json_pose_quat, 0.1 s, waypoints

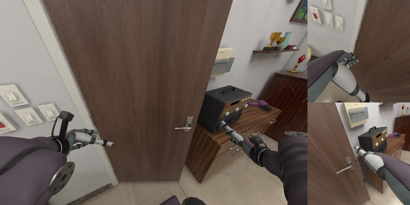R 209 -437 1150, 68 36 -64, 47 -89 0, 35, tips 74 111 86, 26 154 116, 4 167 120, -17 155 117, -39 131 102. L 385 30 1227, 20 -71 -67, -85 -47 23, 114, tips 15 24 137, 21 -109 141, 4 -109 141, -13 -110 136, -28 -111 118. Camera 50 -39 1568, 77 -37 -53, -43 -90 0
{"right": {"position": [0.209, -0.437, 1.150], "rotation": [0.103, -0.880, -0.216, -0.410], "gripper": 0.035, "thumb": [0.074, 0.111, 0.086], "index": [0.026, 0.154, 0.116], "middle": [0.004, 0.167, 0.120], "ring": [-0.017, 0.155, 0.117], "little": [-0.039, 0.131, 0.102]}, "left": {"position": [0.385, 0.030, 1.227], "rotation": [0.292, 0.809, -0.426, 0.280], "gripper": 0.114, "thumb": [0.015, 0.024, 0.137], "index": [0.021, -0.109, 0.141], "middle": [0.004, -0.109, 0.141], "ring": [-0.013, -0.110, 0.136], "little": [-0.028, -0.111, 0.118]}}

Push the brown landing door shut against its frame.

{"right": {"gripper": 0.026, "thumb": [0.066, 0.115, 0.085], "index": [0.026, 0.144, 0.121], "middle": [0.005, 0.159, 0.125], "ring": [-0.018, 0.157, 0.115], "little": [-0.040, 0.131, 0.102]}}
